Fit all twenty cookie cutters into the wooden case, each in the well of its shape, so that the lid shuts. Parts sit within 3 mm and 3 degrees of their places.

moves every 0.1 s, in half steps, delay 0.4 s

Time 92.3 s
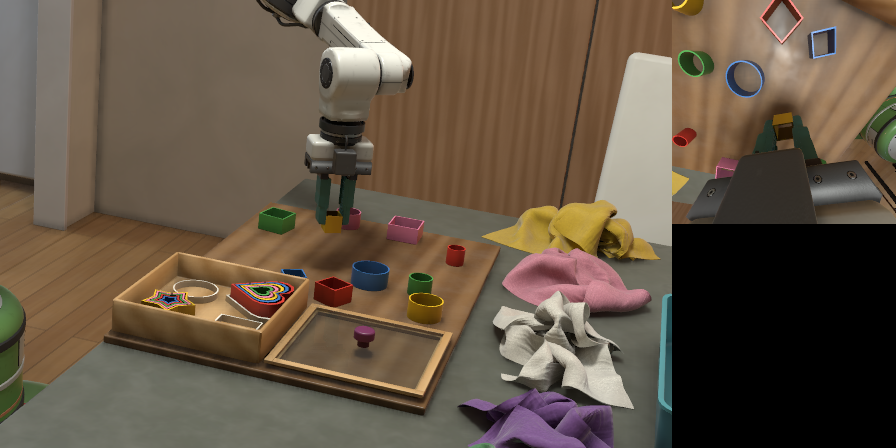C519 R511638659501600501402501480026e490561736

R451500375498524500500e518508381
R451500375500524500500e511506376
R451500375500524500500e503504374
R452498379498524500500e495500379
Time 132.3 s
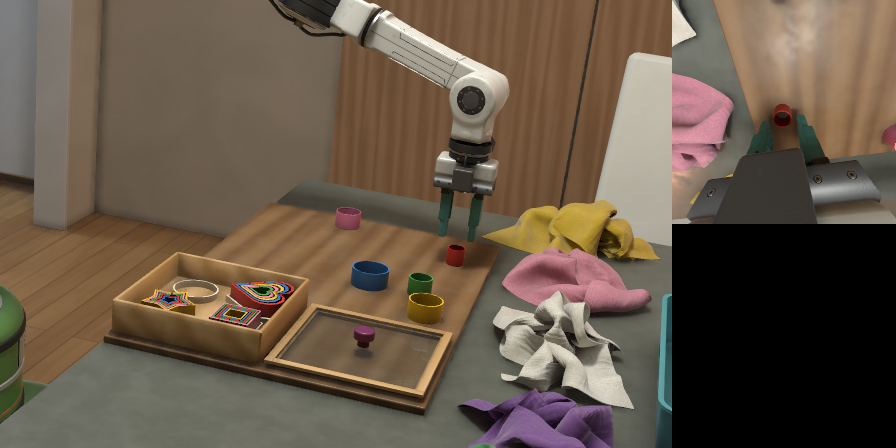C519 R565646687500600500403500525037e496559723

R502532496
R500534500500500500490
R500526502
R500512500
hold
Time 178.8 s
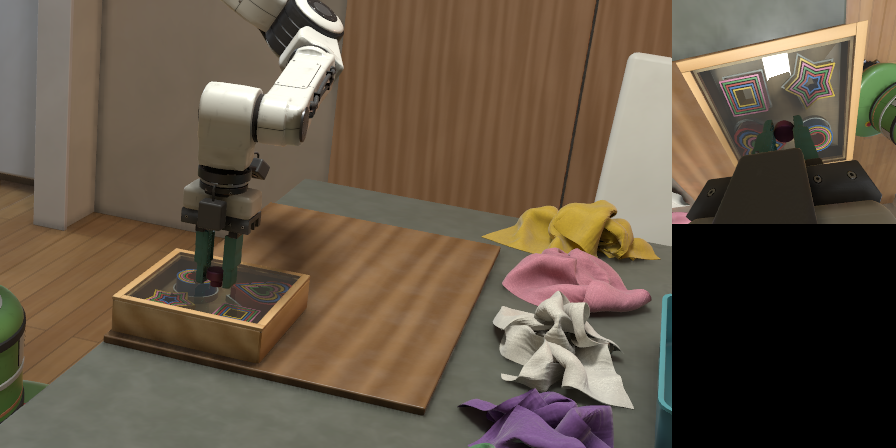C519 R475643604500600500403500526028e495569683

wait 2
R500482500
R500460500
R496436496e518468496
R487420487e519462484
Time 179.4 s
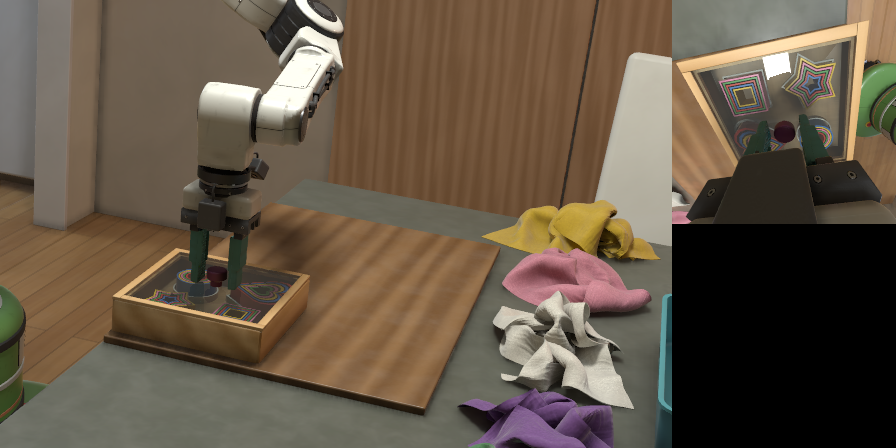C519 R475643604500600500403500526042e495569683

R473418468e511464461
R460430452
R462458456
R475484470
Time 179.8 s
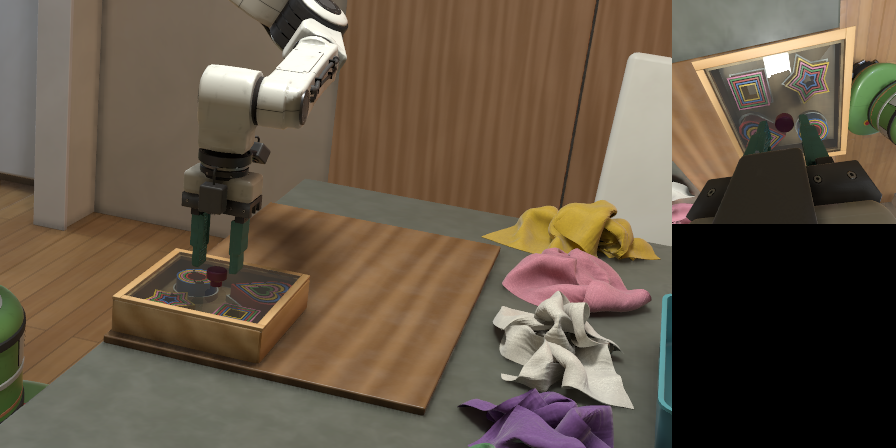C519 R475633604501600500403501526042e498563681

R487496485
hold
hold
R500500500
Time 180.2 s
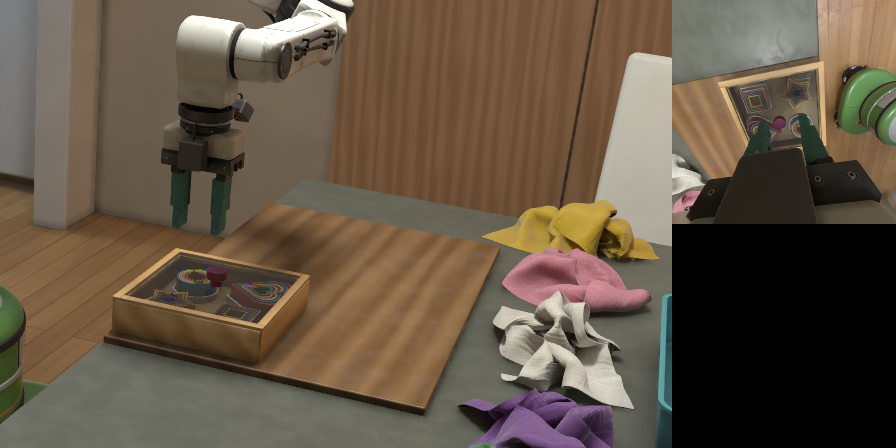C519 R468621595501600500404500526042e498559671

hold
hold
hold
hold
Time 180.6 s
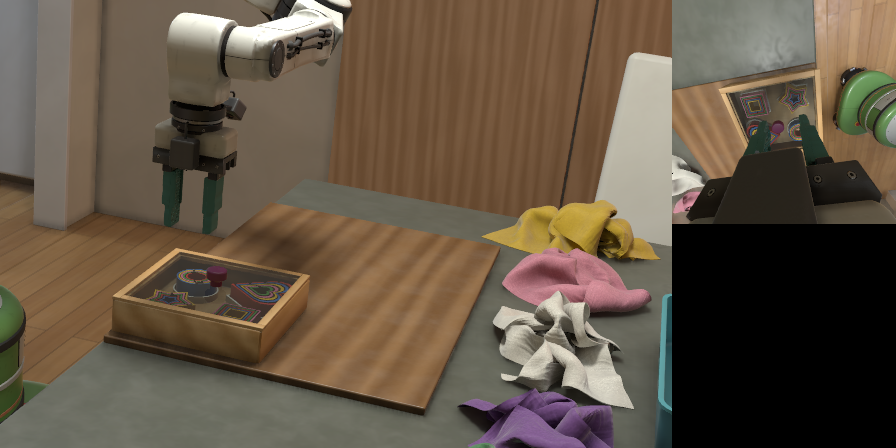C519 R467621594500600500403500526042e497560670

hold
hold
hold
hold
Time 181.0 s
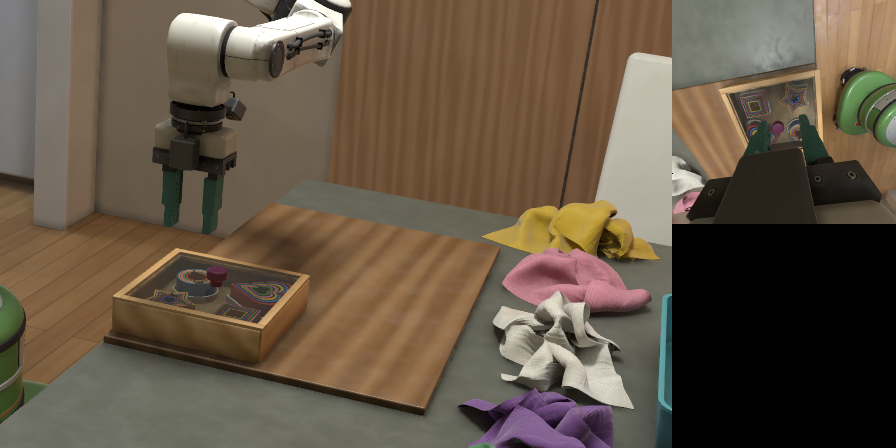C519 R467621594500600500403500526042e497560670

hold
hold
hold
hold
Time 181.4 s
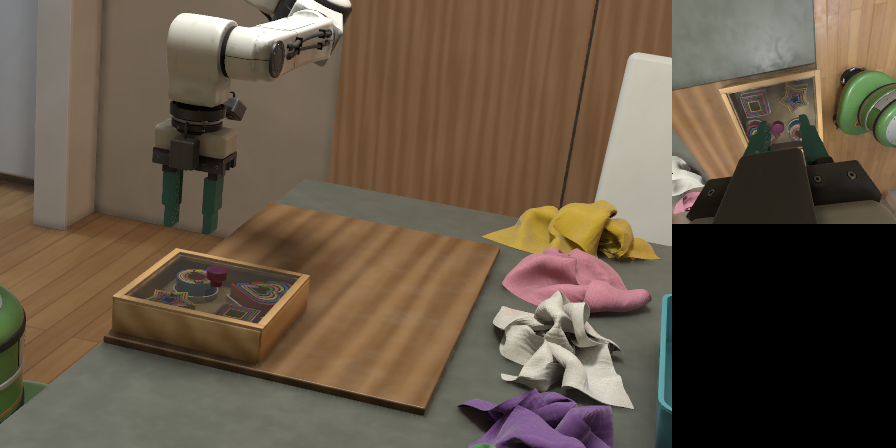C519 R467621594500600500403500526042e497560670

done
